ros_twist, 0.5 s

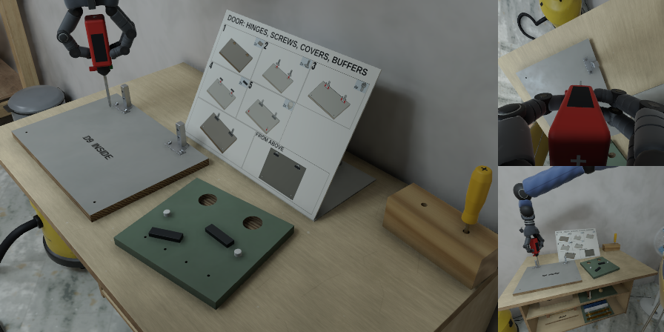R 840 92 183, -1 1 -100, 55 -84 -2, 36, tips 0 -31 158, 15 27 160, -15 28 160. Base. Camera -70 -589 662, 76 28 -59, 33 -94 -1

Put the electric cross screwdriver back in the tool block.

twist: {linear: {x: -0.059, y: -0.063, z: 0.007}, angular: {x: -0.01, y: 0.01, z: -0.71}}
gripper: {position: 0.021}
thumb: {thumb_x: 0.000, thumb_y: 0.000, thumb_z: 0.000}
index: {index_x: 0.000, index_y: 0.000, index_z: 0.000}
middle: {middle_x: 0.000, middle_y: 0.000, middle_z: 0.000}
cmd_vel: {linear: {x: 0.000, y: 0.000}, angular: {z: 0.000}}
